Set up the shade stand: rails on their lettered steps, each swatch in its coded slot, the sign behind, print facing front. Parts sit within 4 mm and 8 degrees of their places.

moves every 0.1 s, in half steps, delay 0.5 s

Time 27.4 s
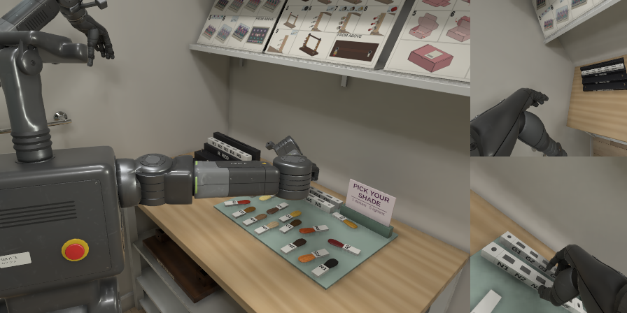C523 R568647530510599507578488561021t515522625i515572626m506544574r490540566l479539559e534590433 L393535525501600508479508403096t515512623i521394624m504394625r487393622l472396602e345535450

R499508499
R499508499
hold
hold
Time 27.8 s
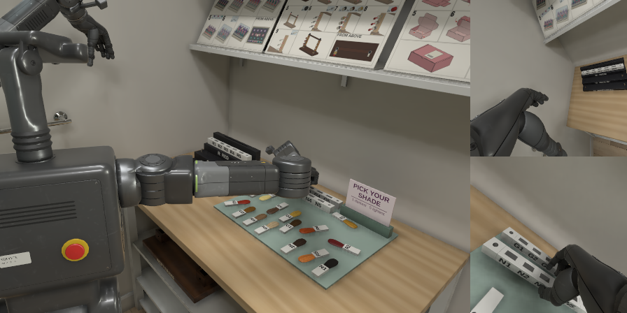C523 R568652530510599507578488562021t515522625i515572626m506544574r490540566l479539559e534590434 L393535525501600508479508403096t515512623i521394624m504394625r487393622l472396602e345535450

hold
Rt501506500i500494500
hold
Rt500506500i500494500
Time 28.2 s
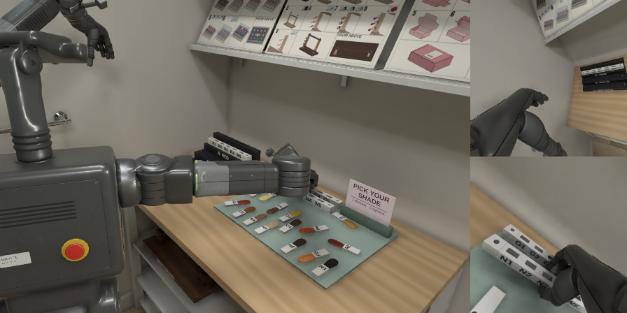C523 R568654530510599507578488561021t515522625i515572626m506544574r490540566l479539559e534590435 L393535525501600508479508403096t515512623i521394624m504394625r487393622l472396602e345535450

Rt500501500i500498500
Rt500504499i500495499m500500499
Rt501509497i501490497m500500497r500500497l501501498
Rt501513496i502487496
Rt501512497m500500497r500500497l501501497
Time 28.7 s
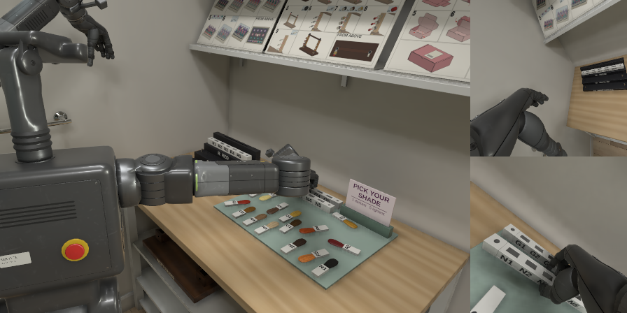C523 R568655530510599507578488561014t515527625i515567626m506544574r490540566l479539559e534590435 L393535525501600508479508403096t515512623i521394624m504394625r487393622l472396602e345535450

Rt501513497i502488497m500500497r500500497
R496492499m500500497l500500498
R496486499m500500497r500500497l500500498
R499480499m500500497l500500498
R500476497m500500497r500501497l500501498
R499472499
R499472499m500500497r500501498l500501498
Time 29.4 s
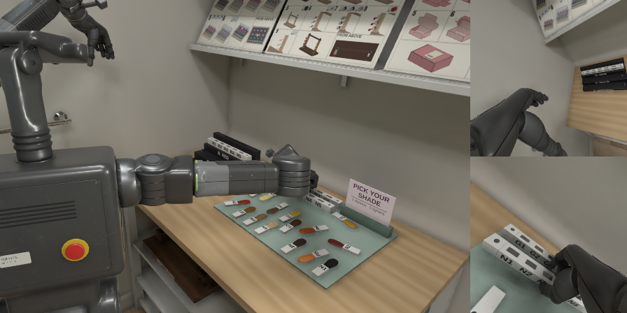C523 R568655530510599507578488561011t515528624i516564625m506544570r490540562l479540556e534590435 L394535525501600508479508403096t515512623i521394624m504394625r487393622l472396602e345535450

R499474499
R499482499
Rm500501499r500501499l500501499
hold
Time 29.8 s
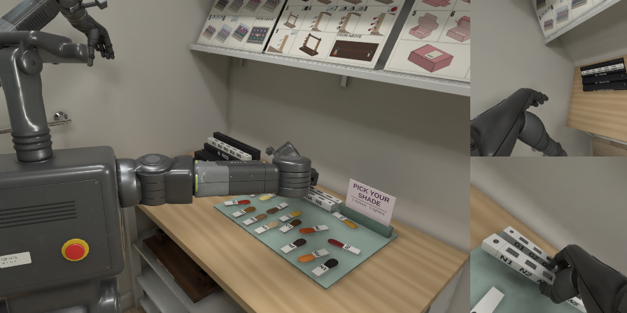C523 R568652530510599507578488561011t515529624i516565625m506544566r490541559l479540553e534590434 L393535525501600508479508403096t515512623i521394624m504394625r487393622l472396602e345535450

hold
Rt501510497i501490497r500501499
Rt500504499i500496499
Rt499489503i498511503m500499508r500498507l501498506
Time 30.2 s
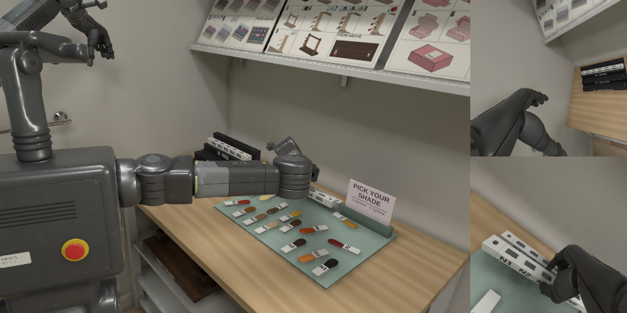C523 R568648530510599507578488561011t515529624i516565626m506544564r490541557l478541552e534590433 L393535525501600508479508403096t515512623i521394624m504394625r487393622l472396602e345535450

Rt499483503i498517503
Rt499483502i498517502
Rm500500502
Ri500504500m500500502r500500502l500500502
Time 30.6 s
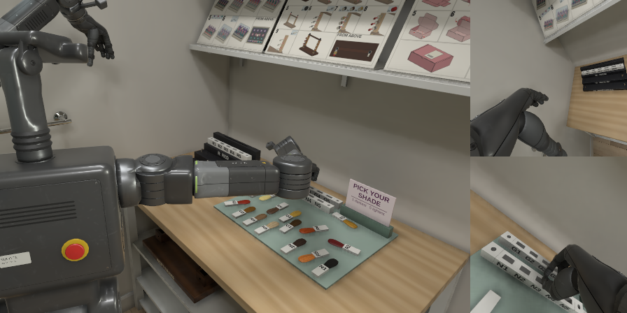C523 R568647530510599507578488561000t516540621i517553622m506545563r490542556l478542551e534590433 L393535525501600508479508403096t515512623i521394624m504394625r487393622l472396602e345535450

Rm500500502
Rm500500502r500500502l500500502
R497506497500502500500m500500502r500500502
R496516496503504500500l500499501
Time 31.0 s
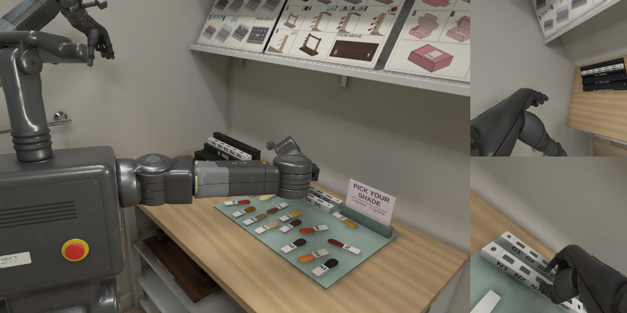C523 R568648530510599507578488561015t515526624i515568625m506544571r490540563l479540556e534590433 L393535525501600508479508403096t515512623i521394624m504394625r487393622l472396602e345535450

R496522499503504500500
R496520499
R497514500
R499510499
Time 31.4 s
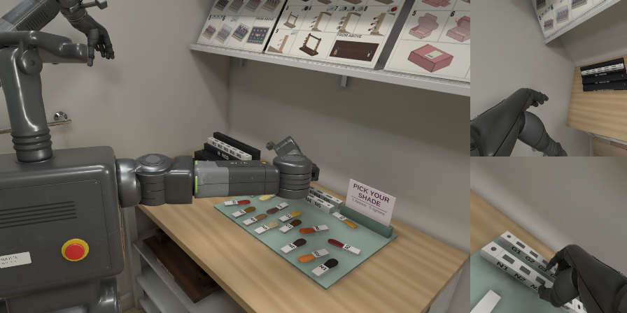C523 R568648530510599507578488561021t515522624i515572625m506544573r490540565l479540559e534590433 L393535525501600508479508403096t515512623i521394624m504394625r487393622l472396602e345535450

R499508499
R500508497
R500506497
hold
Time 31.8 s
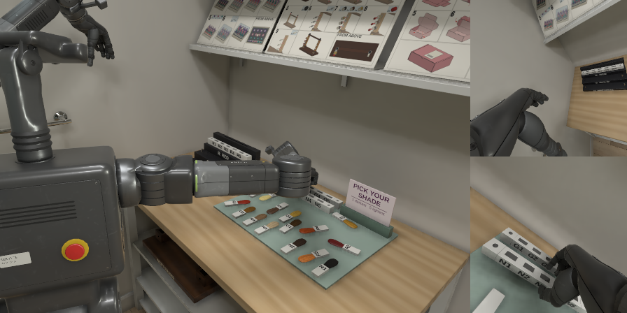C523 R567652530510599508579487560021t515522624i515572625m507544574r490540566l478539560e534590434 L393535525501600508479508403096t515512623i521394624m504394625r487393622l472396602e345535450

hold
Ri500499500
Rt500506500i500495500
Rt500509500
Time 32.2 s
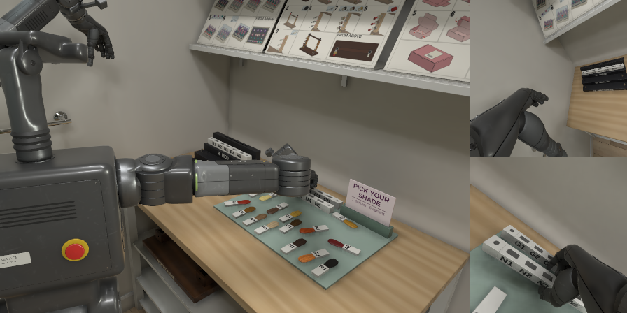C523 R568654530510599508579487560021t515522624i515572625m507544574r490540566l478539560e534590434 L393535525501600508479508403096t515512623i521394624m504394625r487393622l472396602e345535450

Rt500503500i500495500
Rt500498500i500495500
Ri500495500
Rt500503500i500497499r500500499
Rt501510499i501493498m500500498r500500497l501501498
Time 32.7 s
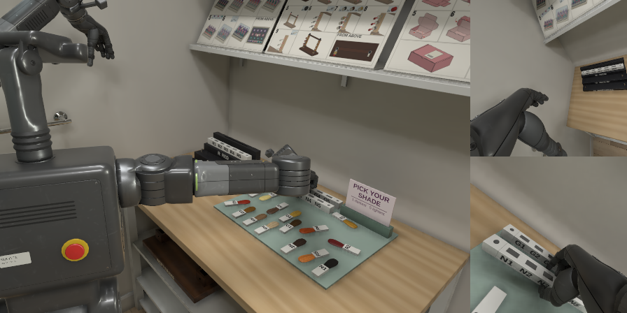C523 R568655530510599508579487560017t515525624i515570625m507544574r490540566l478539560e534590435 L393535525501600508479508403096t515512623i521394624m504394625r487393622l472396602e345535450

Rt501514497i501490496m500500497
R499494499m500500497r500500497l501501497
R499492499t501513497i502488497m500500497r500500497
R499486499i502488497m500500497r500500497l500500498
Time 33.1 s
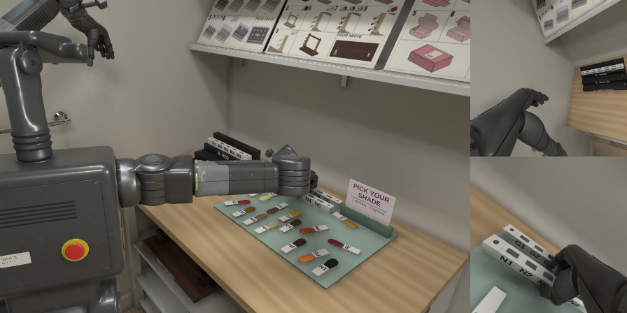C523 R568655530510599508579487560014t515525624i515565626m507544574r490540566l478539560e534590435 L393535525501600508479508403096t515512623i521394624m504394625r487393622l472396602e345535450

R499480499m500500497r500500497l500500498
R499474499m500500497r500500497l500500498e503508497
R497470497
R496472499m500500497r500501497l500501498
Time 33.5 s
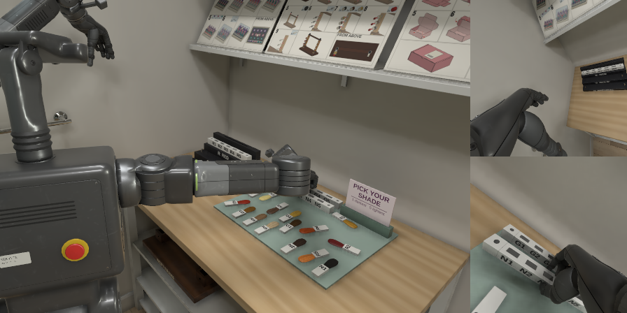C523 R568655530510599508579487560011t515528624i515564625m507544571r490540563l479540557e534590435 L393535525501600508479508403096t515512623i521394624m504394625r487393622l472396602e345535450

R497476500
R497484500m500500497l500501498
Rm500501498r499501499l500501498
hold
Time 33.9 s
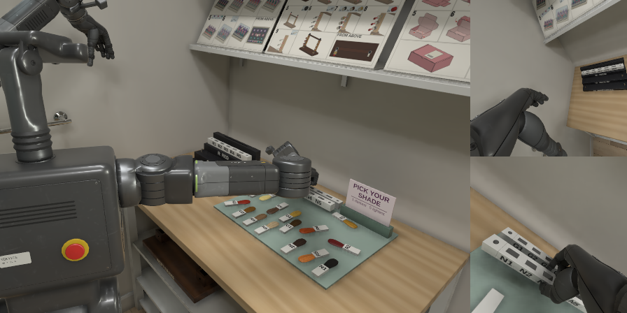C523 R568651530510599508579487560011t515528624i516564625m507544567r490540559l479540554e534590434 L393535525501600508479508403096t515512623i521394624m504394625r487393622l472396602e345535450

hold
R493478502m500500499r500502499
R485456504
R469430512501500499500
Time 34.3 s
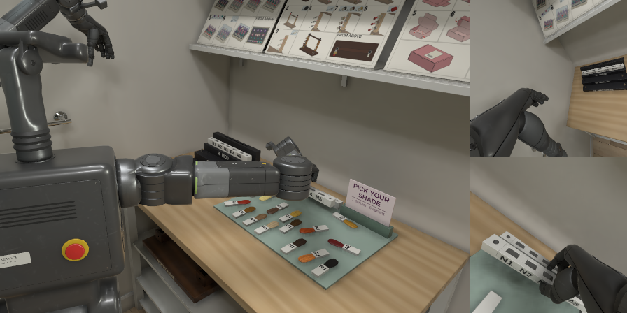C523 R568648530510599508579487560011t515528624i515564625m507544564r490541557l478541552e534591433 L393535525501600508479508403096t515512623i521394624m504394625r487393622l472396602e345535450

R454414519
R435400529501500496500
R421398535501500496500
R403412542501500496500
R390430550503498497500
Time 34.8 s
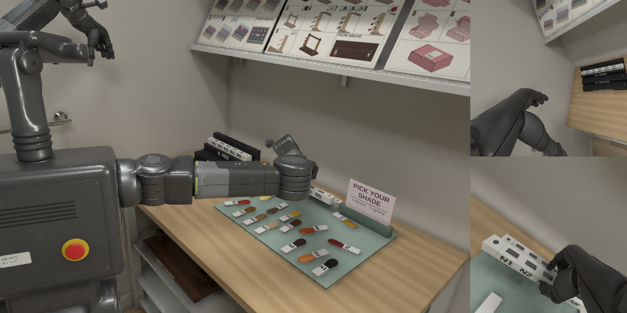C523 R566644531510599508579487560011t515528624i515564625m507545563r490543556l478542551e534591433 L394535525501600508479508403096t515512623i521394624m504394625r487393622l472396602e345535450

R379452555503498497500
R378470557503500497500
R371482558501500496500
R375490557501500496500
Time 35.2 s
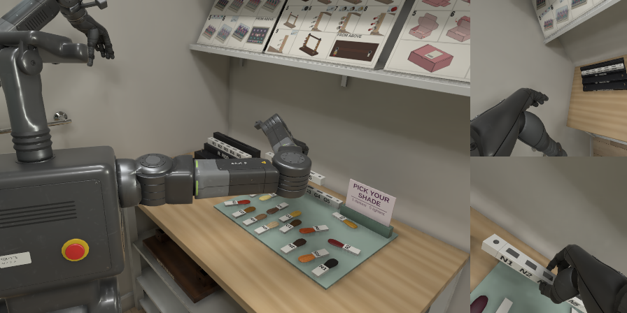C523 R555626536512599509579485559011t515528624i515564625m507545562r490543556l478542551e533589437 L393535525501600508479508403096t515512623i521394624m504394625r487393622l472396602e345535450

R373498556501498496500e453478588
R375502557504498496500e445480586
R376506555
R375518554503500497500
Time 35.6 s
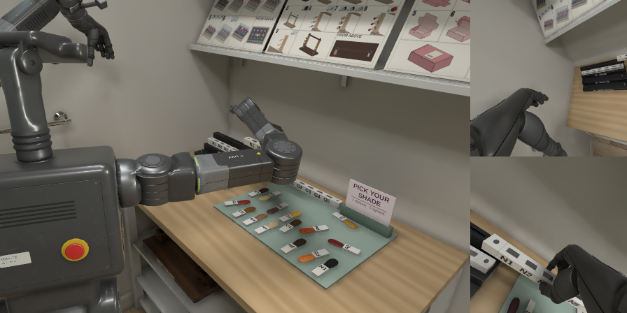C523 R532616546514598511578482560011t515528624i515564625m507545562r490543556l478542551e529587451 L393535525501600508479508403096t515512623i521394624m504394625r487393622l472396602e345535450

R379534553503500497500
R386550551503500497500
R403570545503498497500
R423582536503498497500e436524546
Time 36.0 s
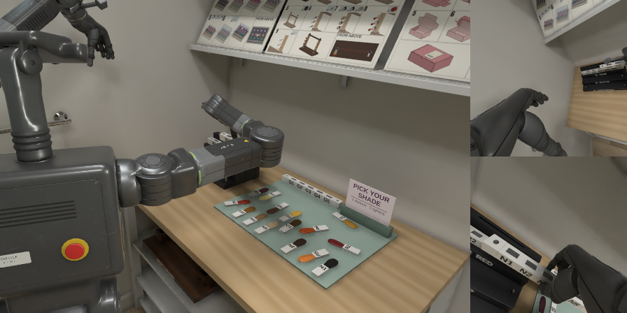C523 R508616558517598513577479560011t515528624i515564625m507545562r490543556l478542551e520583468 L393536525501600508479508403096t515512623i521394624m504394625r487393622l472396602e345535450

R455584523e457526530
R483570514e475526517
R502556507501500499500e487526507
R503532506
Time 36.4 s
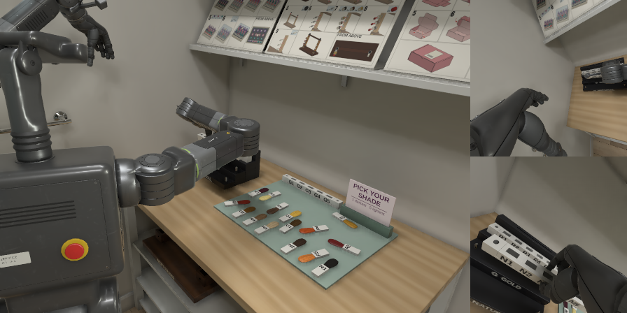C523 R484623569519597514577476559011t515528624i515564625m507545562r490543556l478542551e504584485 L393535525501600508479508403096t515512623i521394624m504394625r487393622l472396602e345535450

R501514499
hold
hold
hold
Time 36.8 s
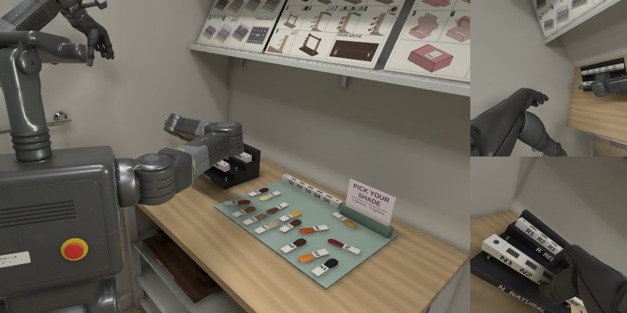C523 R473640575520597515576475560011t515528624i515564625m507545562r490543556l478542551e495589492 L393536525501600507479508403096t515512623i521394624m504394625r487393622l472396602e345536450

hold
hold
hold
R500494497
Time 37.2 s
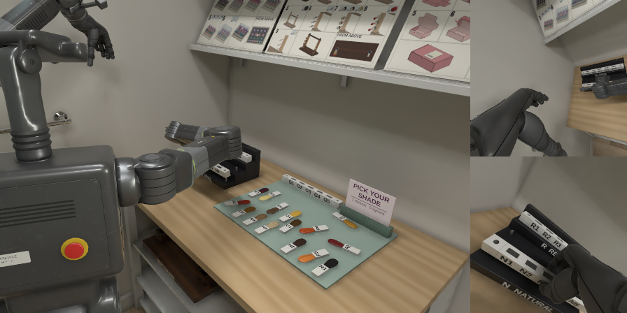C523 R474645576521597516576474560011t515528624i515564625m507545562r490543556l478542551e494591492 L393535525501600508479508403096t515512623i521394624m504394625r487393622l472396602e345535450

hold
hold
R499496496
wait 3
R500494497501500499500
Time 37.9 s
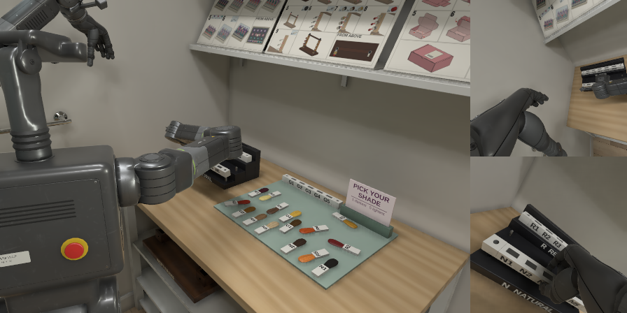C523 R474644576520597516576474560011t515528624i515564625m507545562r490543556l478542551e494591492 L393535525501600508479508403096t515512623i521394624m504394625r487393622l472396602e345535450

hold
R499496499503500500500
R497500497
hold
R500500497
R500500497
R499502499
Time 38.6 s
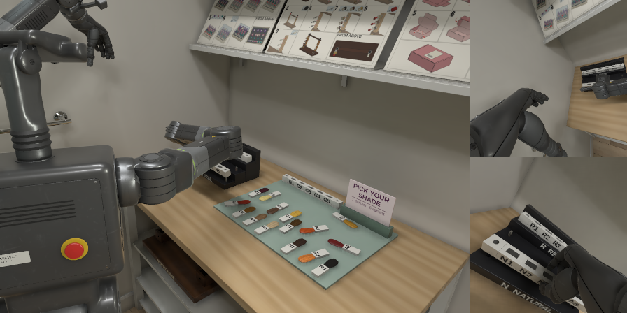C523 R474644576521596517576473559011t515528624i515564625m507545562r490543556l478542551e494591492 L393535525501600508479508403096t515512623i521394624m504394625r487393622l472396602e345535450

R497502497
R497502497
R500502497t500513496i501489497
R500504497
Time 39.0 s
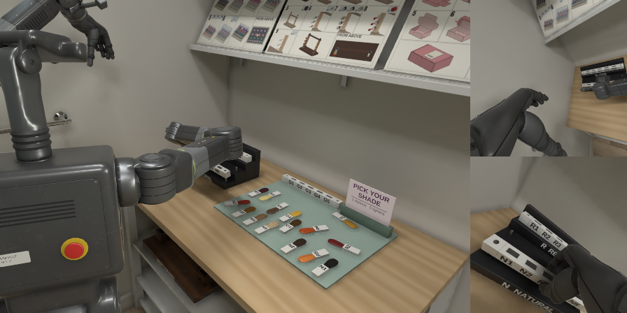C523 R474645576521596517576473559011t515528624i515564625m507545562r490543556l478542551e494591491 L393535525501600508479508403096t515512623i521394624m504394625r487393622l472396602e345535450

R500504497
R499506499
R500506497
R500508497
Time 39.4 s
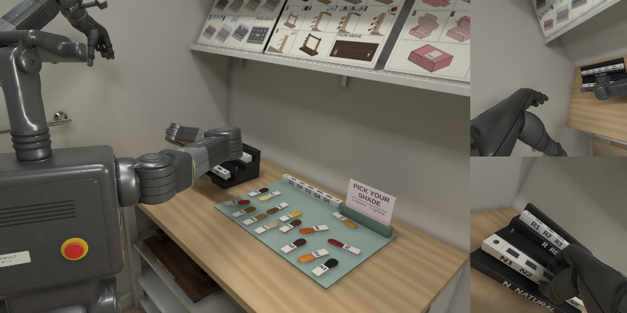C523 R474646576521596517576473559011t515528624i515564625m507545562r490543556l478542551e494592492 L393535525501600508479508403096t515512623i521394624m504394625r487393622l472396602e345535450

R500506497
R500504497
hold
hold
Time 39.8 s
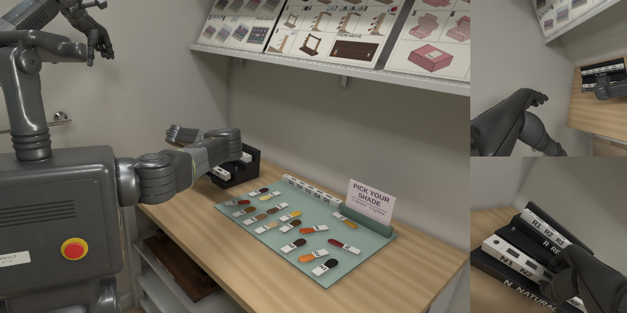C523 R474648576521596517576473559011t514528624i515564625m507545562r490543556l478542551e494593492 L393535525501600508479508403096t515512623i521394624m504394625r487393622l472396602e345535450

hold
Rt500506499i501494499
R497498497t499500500i500499500
Rt500499500i500501500
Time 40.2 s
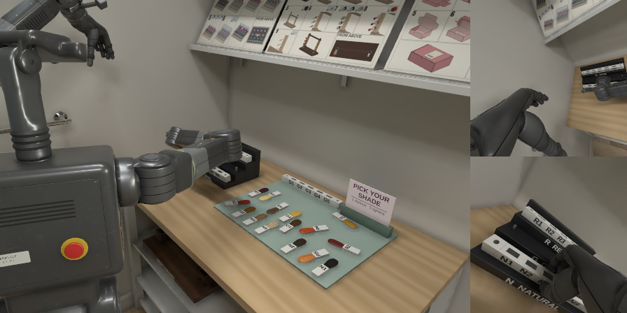C523 R474650576521596517576473559011t514528624i515564625m507545562r490543556l478542551e494593492 L393535525501600508479508403096t515512623i521394624m504394625r487393622l472396602e345535450

R496496496t500499500i500501500
Rt500498500i500502500
Rt500497500i500502500
R497492494
R496488496i500501499
R496482496
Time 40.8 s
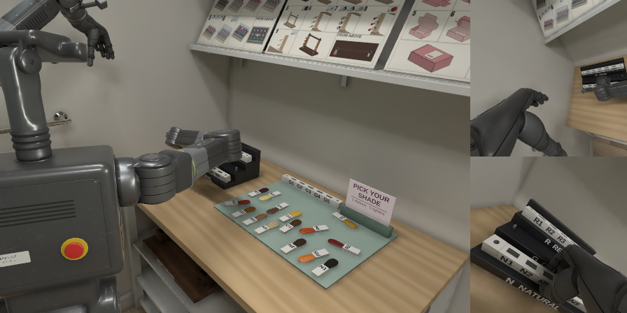C523 R474650576521596517576473559014t514527624i515566626m507545562r490543556l478542551e494594492 L393535525501600508479508403096t515512623i521394624m504394625r487393622l472396602e345535450

R496478496
R494470494m500500501r500499501l500500501
R493464493m500499506r500498504l500498504
R493460493m500500507r500499503l500499503
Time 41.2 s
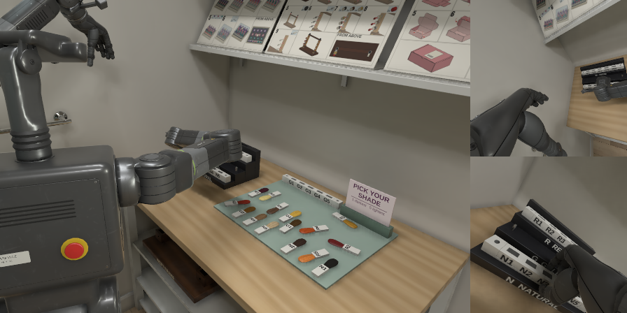C523 R474649575521596517576473559018t514524624i515570626m507545562r490543556l478542551e494593492 L393535525501600508479508403096t515512623i521394624m504394625r487393622l472396602e345535450

R494462492t501500500m500500506r500498506l501498505e501482501
R496472496m499500506r500499504l500500503
Rm499499504r500500504l500500503
Rm500499503r500500502l500500502
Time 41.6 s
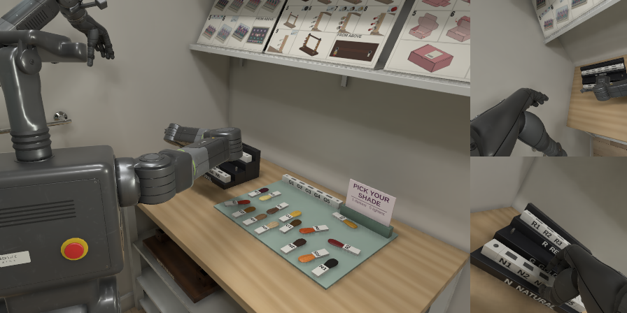C523 R473645575521596517576473559018t514524624i515569625m507545563r490543556l478542551e494592491 L393535525501600508479508403096t515512623i521394624m504394625r487393622l472396602e345535450

Rm500500502r500500502
Rr500500502
Rr500500502l501500501
R499494496
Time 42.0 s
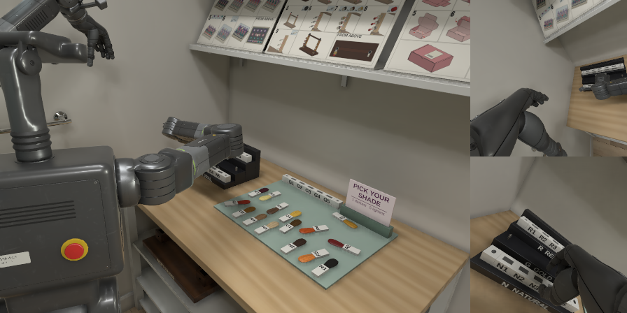C523 R472639574521596517576473559018t515524624i515570625m506544572r490541563l478540556e495589491 L393536525501600508479508403096t515512623i521394624m504394625r487393622l472396602e345535450

R507482493r500499501
R522466488l500499501
R552456478
R579452468499500501500t500498500i500502500
R604460459497500503500
R618468453496500504500t500498500
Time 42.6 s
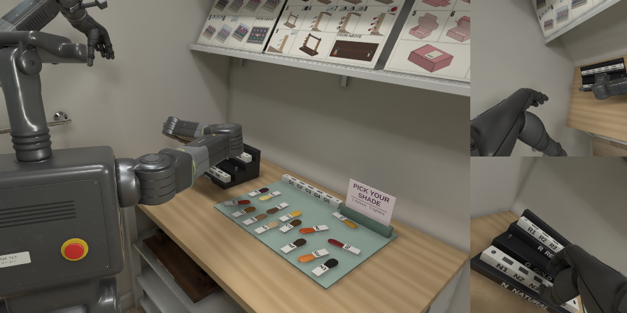C523 R472639574521596517576473559018t515524624i515570625m506543574r490541566l479540559e495589491 L393535525501600508479508403096t515512623i521394624m504394625r487393622l472396602e345535450

R629478450496500504500
R629484450496500504500
R629490450497500503500
R628492449497500503500
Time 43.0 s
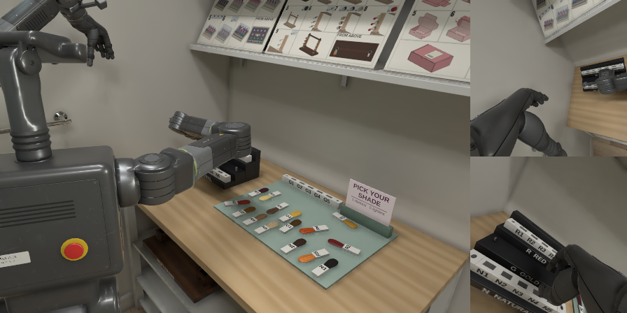C523 R481632571520596517576473559018t515524624i515570625m506543574r490540566l479539560e503587486 L393535525501600508479508403096t515512623i521394624m504394625r487393622l472396602e345535450

R629496447496500504500
R628496449496500504500
R629502450496500504500
R629506450497502503500
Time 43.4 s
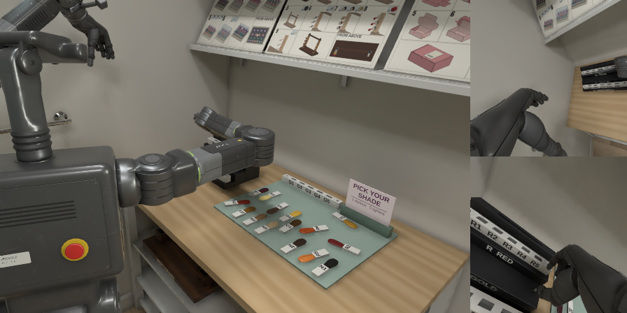C523 R506628562518597514577477560021t515522624i515572625m506544574r490540566l479539560e518587471 L394535525501600508479508403096t515512623i521394624m504394625r487393622l472396602e345535450

R629514450497502503500
R624524450497500503500
R615540453497500503500e511510466 Le507500501
R603554460497500503500
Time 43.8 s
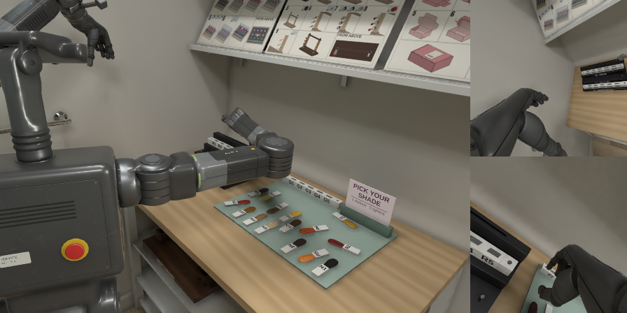C523 R532627552515598512577481561021t515522624i515572625m506544574r490540566l479539560e528587455 L393535525501600508479508403096t515512623i521394624m504394625r487393622l472396602e345535450

R579556473
R559554482
R534540494500500500500
R517528500
